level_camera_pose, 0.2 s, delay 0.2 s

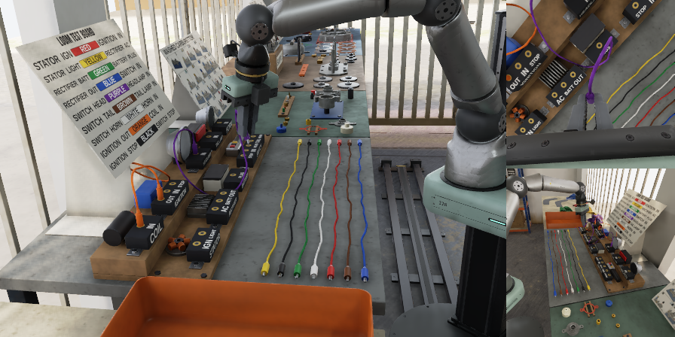R -33 341 1035, -14 97 18, 79 0 61, 11. Base. Camera 527, -2 39 92, 100 5 0
R492585509486597518579500561011 B500500500

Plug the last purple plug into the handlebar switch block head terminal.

R492585535470592526565500576000
